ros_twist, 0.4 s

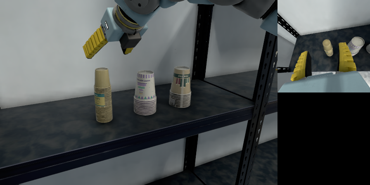R 613 118 221, 78 13 -61, 16 -99 0, 78. Camera 80 273 316, 85 -39 -35, -41 -91 0

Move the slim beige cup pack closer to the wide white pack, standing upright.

twist: {linear: {x: -0.113, y: 0.000, z: 0.055}, angular: {x: 0.05, y: -0.27, z: 0.00}}
gripper: {position: 0.078}
